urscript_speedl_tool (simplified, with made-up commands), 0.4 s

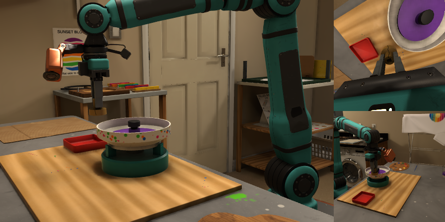R -196 142 950, 0 100 -1, 42 -1 -91, 23. Camera 316, 0 18 98, 100 2 0

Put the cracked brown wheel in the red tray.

speedl(in_tool([-0.024, -0.206, 0.070, 0.00, 0.00, 0.00]), a=5)
rq_move(214)
